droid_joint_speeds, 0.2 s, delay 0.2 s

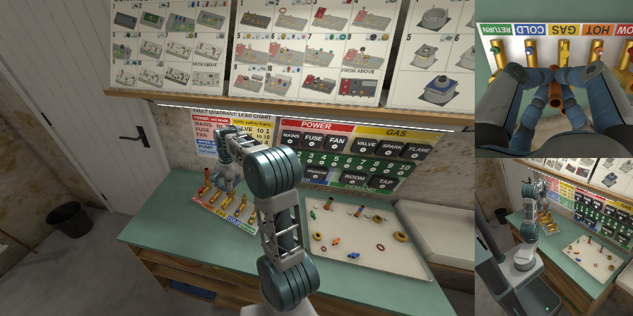R joints -34 -1 19 92 1 69 9, 525 320 166, 0 -1 -100, 91 42 0, 9, tips 0 -13 158, 15 0 157, 0 15 158, -14 0 156. Torso joints 550. Base. Camera 24 180 735, 78 15 -61, 19 -98 0

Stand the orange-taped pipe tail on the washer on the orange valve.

[0.02, 0.03, 1.01, -1.63, 0.03, 0.62, -0.08, 1.00, 0.000, 0.000, 0.000, 0.000, 0.000, 0.000, 0.000, 0.000, 0.000, 0.000, 0.000, 0.000, 0.000, 0.000, 0.000, 0.00]
